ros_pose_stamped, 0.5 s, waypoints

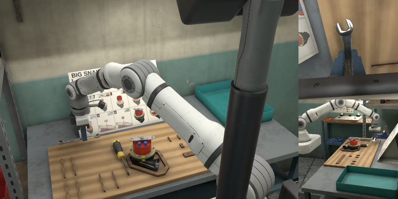R 684 325 929, 0 0 -100, -100 5 0, 14. Base. Camera -400 420 1704, 82 -29 -50, -34 -94 -1
pose: {position: {x: 0.6836, y: 0.3248, z: 0.9291}, orientation: {x: 0.690, y: -0.723, z: -0.001, w: 0.000}}
gripper: {position: 0.0135}
base: {forward: 0.0000, left: 0.0000, turn_left: 0.000}

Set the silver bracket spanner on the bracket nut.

pose: {position: {x: 0.6508, y: 0.2474, z: 0.9764}, orientation: {x: 0.404, y: -0.915, z: 0.003, w: -0.006}}
gripper: {position: 0.0000}
base: {forward: 0.0001, left: 0.0000, turn_left: 0.000}
